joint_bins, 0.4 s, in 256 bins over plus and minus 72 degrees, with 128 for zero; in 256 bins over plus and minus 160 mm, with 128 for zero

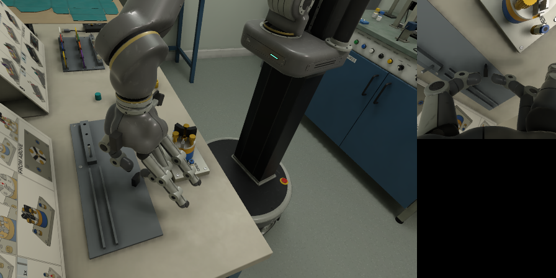R joints -2 57 32 73 -51 70 -104, 691 239 895, 0 0 -100, -54 84 0, 19, tips 0 -22 158, 30 124 157, 0 20 160, -30 125 157. Torso joints 774. Base. Camera 841 601 1357, -51 -55 -66, -81 56 16

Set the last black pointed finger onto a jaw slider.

128 130 128 128 128 126 127 32 128 128 128 128 128 128 128 128 128 128 128 128 128 128 128 128
